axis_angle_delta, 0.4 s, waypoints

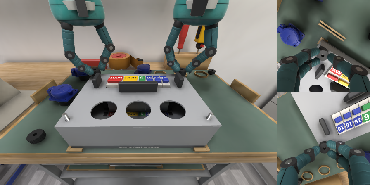R 445 -112 113, 0 0 -100, 37 93 0, 13, tips 0 -16 146, 12 14 147, -12 15 147. L 445 111 111, 0 0 -100, 50 -87 0, 15, tips 0 16 146, 12 -16 148, -12 -14 147. Base. Head 0 37. Camera 194 0 217, 80 0 -60, 0 -100 0

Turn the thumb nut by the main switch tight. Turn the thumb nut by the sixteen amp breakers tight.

right position: -0.2 0.1 -0.3; rotation: 0.00 0.00 -1.00 52.9; gripper: 1.1; thumb: 0.0 0.1 0.0; index: 0.0 0.1 0.1; middle: 0.0 -0.1 0.0
left position: -0.1 0.0 -0.2; rotation: 0.00 0.00 -1.00 52.9; gripper: 0.0; thumb: 0.0 -0.4 -0.1; index: 0.0 0.6 -0.2; middle: 0.0 0.1 -0.1
base: 0.0 0.0 0.0
head: 0.0 -0.1
